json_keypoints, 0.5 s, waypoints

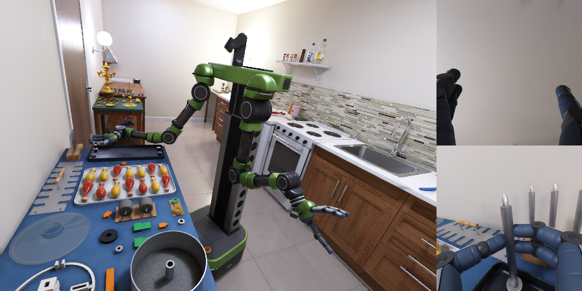R 675 -463 108, 98 20 0, 20 -98 -1, 5, tips 0 -11 127, 12 11 129, -12 11 130. L 192 730 191, 22 97 8, 2 8 -100, 126, tips 0 75 145, 12 -74 147, -12 -74 147. Base. Camera 864 795 652, -65 -66 -39, -75 65 15
{"right": {"points": [557.1, -487.1, 108.8, 672.2, -450.9, 108.5, 677.1, -475.2, 108.3], "thumb": [0.0, -10.8, 127.1], "index": [11.5, 11.0, 129.5], "middle": [-11.5, 11.0, 129.7]}, "left": {"points": [166.0, 613.4, 181.6, 193.5, 735.7, 118.2, 190.9, 724.5, 263.9], "thumb": [0.0, 75.2, 145.4], "index": [11.5, -74.1, 146.5], "middle": [-11.5, -74.1, 146.5]}, "base": [0.0, 0.0, 0.000]}

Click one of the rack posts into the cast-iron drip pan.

{"right": {"points": [557.0, -487.1, 108.2, 670.7, -444.6, 109.6, 678.3, -481.2, 109.4], "thumb": [0.0, -18.8, 127.4], "index": [11.5, 18.2, 129.8], "middle": [-11.5, 18.2, 130.0]}, "left": {"points": [165.5, 613.9, 181.5, 192.9, 736.3, 118.1, 190.3, 725.1, 263.8]}, "base": [-0.1, -0.2, 0.000]}
